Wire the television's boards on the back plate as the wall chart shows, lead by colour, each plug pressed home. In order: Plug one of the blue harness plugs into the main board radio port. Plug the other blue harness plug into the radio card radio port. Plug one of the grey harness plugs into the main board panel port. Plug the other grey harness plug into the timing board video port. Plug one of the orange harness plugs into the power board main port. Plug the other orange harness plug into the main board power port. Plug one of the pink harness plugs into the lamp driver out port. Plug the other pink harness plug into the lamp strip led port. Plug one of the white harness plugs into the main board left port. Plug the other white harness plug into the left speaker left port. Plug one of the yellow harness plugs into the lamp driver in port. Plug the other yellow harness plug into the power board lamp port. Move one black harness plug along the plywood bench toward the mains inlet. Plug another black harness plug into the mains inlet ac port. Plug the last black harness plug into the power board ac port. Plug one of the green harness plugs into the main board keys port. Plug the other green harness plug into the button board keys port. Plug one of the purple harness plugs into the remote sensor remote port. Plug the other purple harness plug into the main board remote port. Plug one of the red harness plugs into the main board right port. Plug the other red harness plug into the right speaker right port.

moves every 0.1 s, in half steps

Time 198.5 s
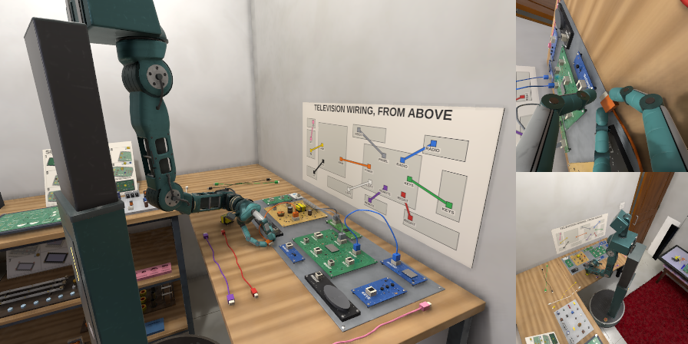C516 R503615452559559444475579556023t500483652i518510652m481511653e421571445

Rt500504500
Rt500505500
Rt500505500
Rt500505500
Rt500505500
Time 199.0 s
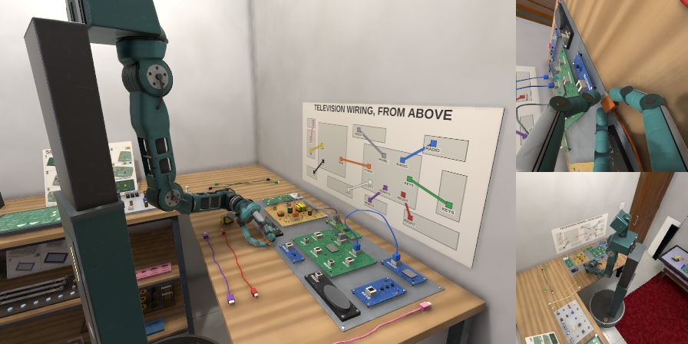C516 R503616452559559444475579556019t500490653i518510652m481511653e421571445

Rt500505500
Rt500501500i499500500m501499500
Rt500505496i491495496m510495496
Rt500514490i479488488m521488488
Rt500522484i469482477m531482477
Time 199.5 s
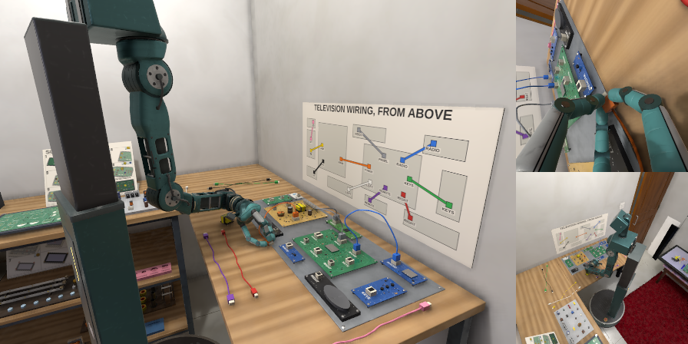C516 R503616452559559444475579556009t500499648i516509652m483510652e421571445

Rt500519486i467481474m533481474
Rt500512492m533481474
Rt500510493
Ri467482474m534481474
Ri467482474
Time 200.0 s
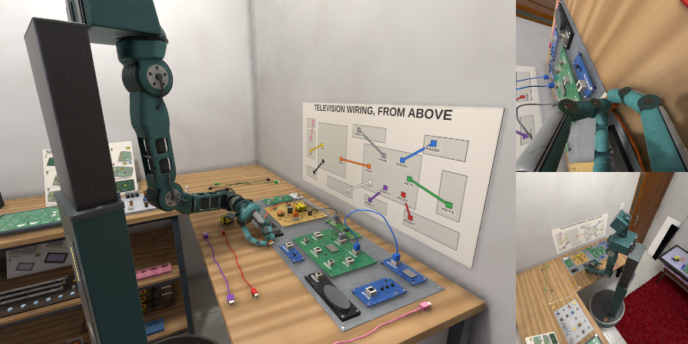C516 R503615452559558444475579556011t500505645i515509651m484509651e421571445

Ri467482473m534481473
hold
Rt500492505
Rt500478512
Rt500471514
Rt500473511i468481474
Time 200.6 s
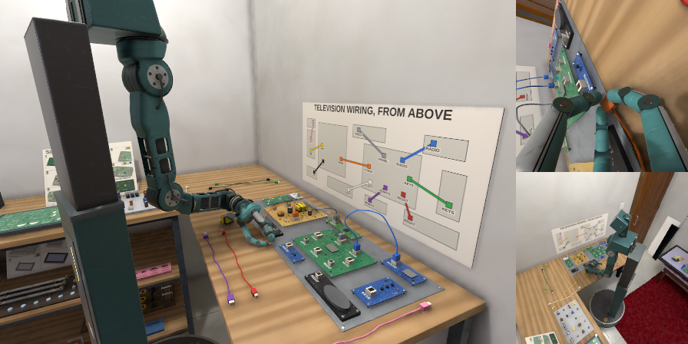C516 R503616452559558444475579556017t500485656i515509651m484509651e421571445

Rt500500501
Rt500514495
Rt500517493m533481474
hold
hold
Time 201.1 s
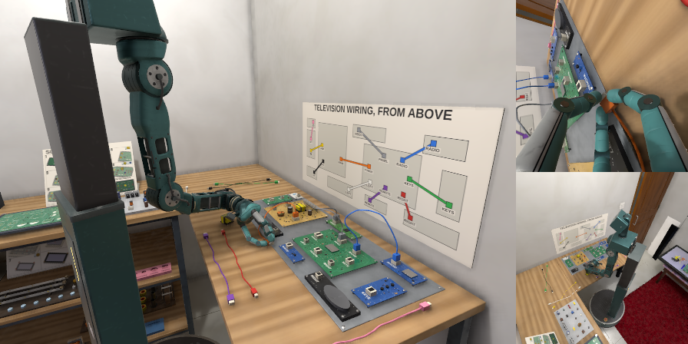C516 R503616452559559444475579556013t500491653i515509651m484509651e421571445

hold
R497488497
R499472497
R503452497503500503500
R509440493512502507500
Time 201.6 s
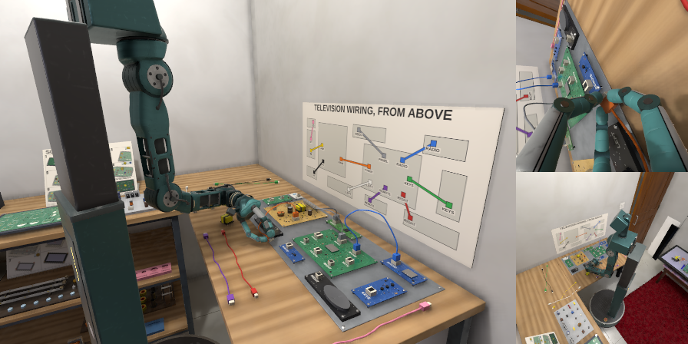C516 R504610452558560445474578557012t500492653i515509651m484509651e419571443

R524440487530506517500
R538450482545508527500
R547468481552508532500
R548484479556506533500
R547498481557504531500
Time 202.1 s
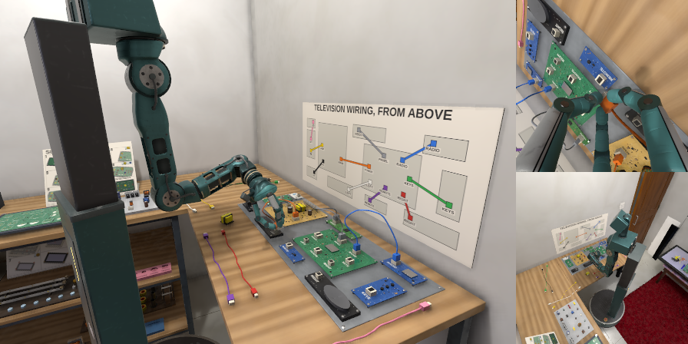C516 R513600450538588471463543582012t500492653i515509651m484509651e424571446

R547502481559502532500
R547504483559502532500
R546502485559500532500
R545502489559500532500
R546502491560500533500
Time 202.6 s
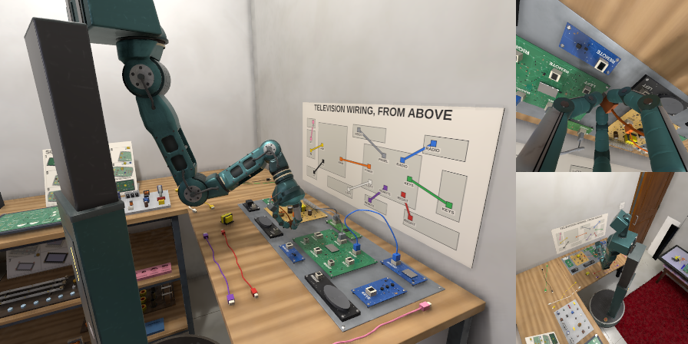C516 R524601448510598520460486590012t500492653i515509651m484509651e446567445

R543506492561498531500
R543514492558498528500
R548522498551500523500
R553528507538502518500
R554526515522502510500
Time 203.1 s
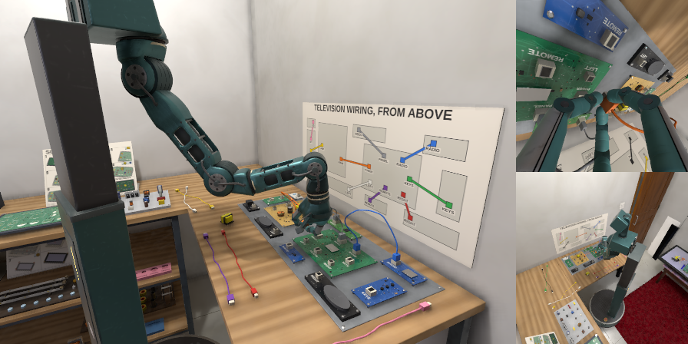C516 R537604449488577562468438572012t500492653i515509651m484509651e469555434

R552522521
R540516519
R525510513
R509504505
R500500500
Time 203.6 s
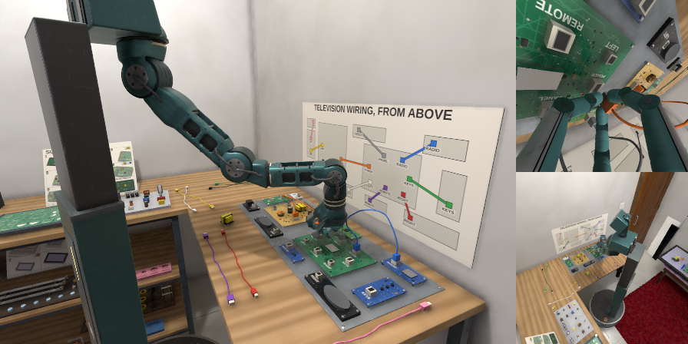C516 R547608453487575565469435569012t500492653i515509651m484509651e480546434

R494498498500500500500
hold
hold
R494502498497496501500
R494506500495492502500
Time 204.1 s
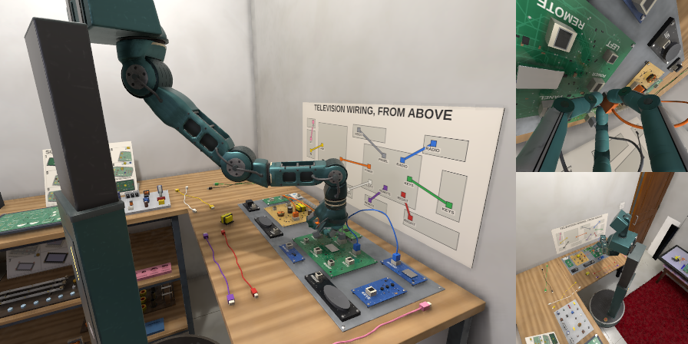C516 R547608453486576564469435570012t500492653i515509651m484509651e481545434

R494508500495492502500
R492508499497494501500
R490506498
R489504500
R490502498500500500500
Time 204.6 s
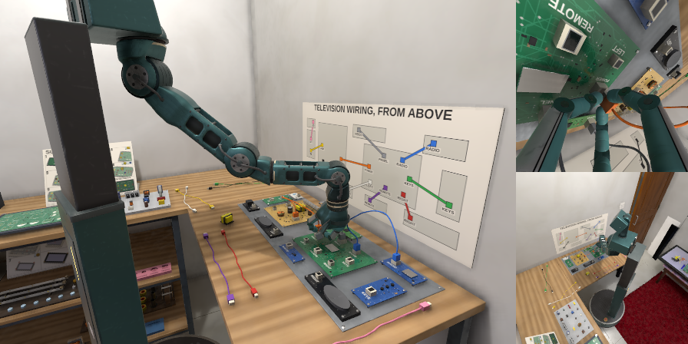C516 R547611454482577561466437570012t500492653i515509651m484509651e483543435

hold
hold
hold
R490496498500504500500
R488498498501506498500
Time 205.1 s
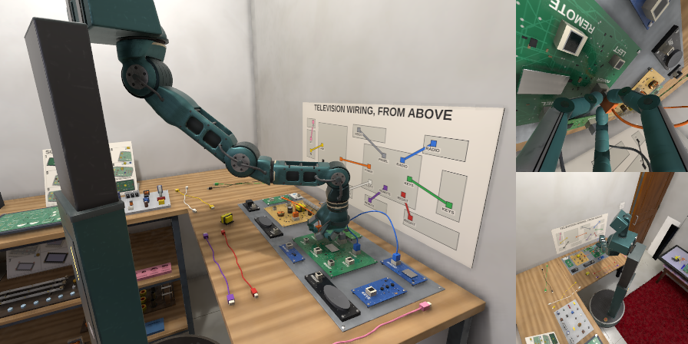C516 R548611454483577561467437570012t500492653i515509651m484509651e483543435

R488498498503506499500
R490500498503506499500
R492500499
R492502499
R492504499t500501500
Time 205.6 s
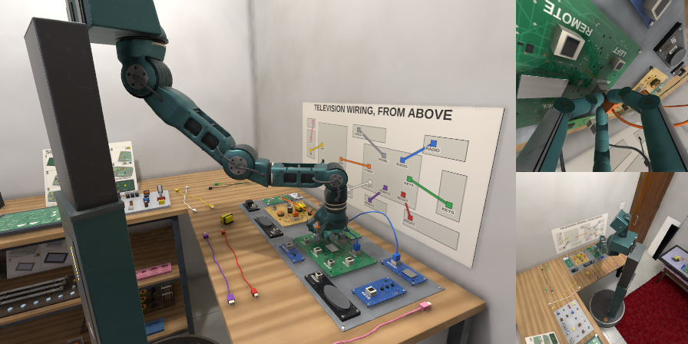C516 R547612453485577563469436571011t500494652i515509651m484509651e481544435

R490506498t500499501
Rt500496503
R489502500t500492505
Rt500489506
Rt500485506
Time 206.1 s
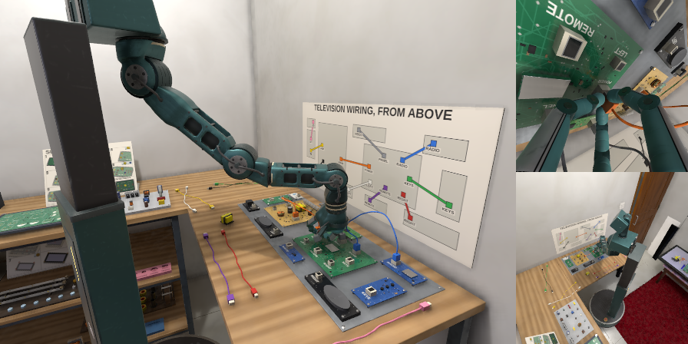C516 R547612453486577563469436570010t500495653i515509651m484509651e482544435

hold
hold
R489502500
R489498500
R492496499
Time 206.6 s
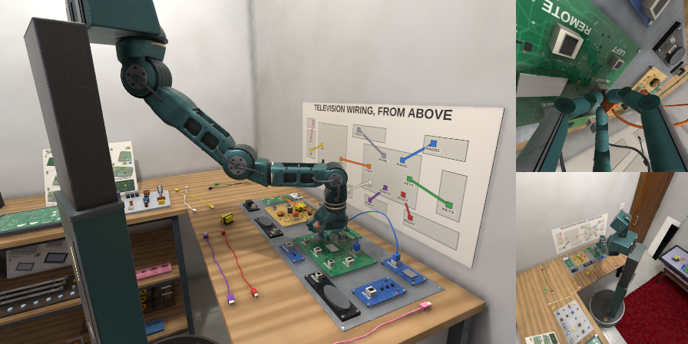C516 R547611454485576563469436570012t500492654i515509651m484509651e481544435

R492494499
hold
hold
Rt500508495
Rt500511492
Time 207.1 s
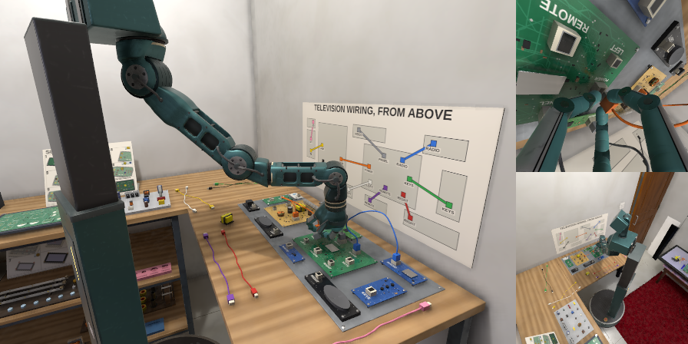C516 R547611454485577563469436570012t500492653i515509651m484509651e481545435

Rt500513491
R492498497500498500500t500502499
R491498497498496499500t500496504
R492496497498494499500t500491506
R492498497498496499500
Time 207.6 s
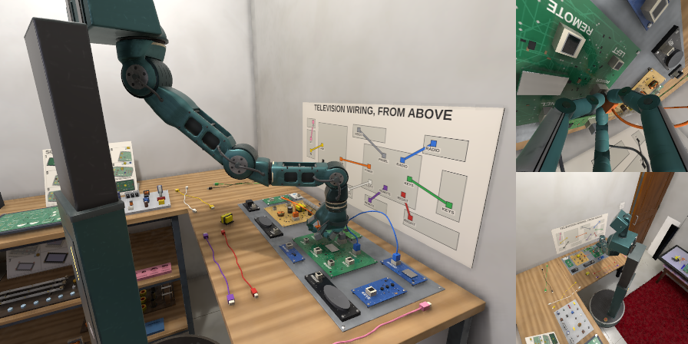C516 R547611453483577561466437570011t500494652i515509651m484509651e482544435

R492498497498498499500
Rt500501500
Rt500502499
hold
hold
R492498499502500501500
